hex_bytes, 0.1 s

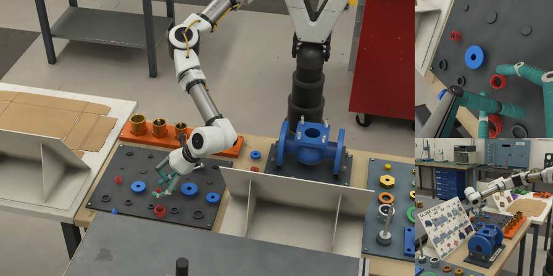R -194 1398 1425, -59 79 19, 74 62 -26, 61, tips 0 54 154, 25 14 199, -25 14 200. Base. Camera 1445, -1 65 76, 100 2 0

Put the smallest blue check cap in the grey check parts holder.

7E47E27F47BE7DB888A67800800800800800800800800800800800800
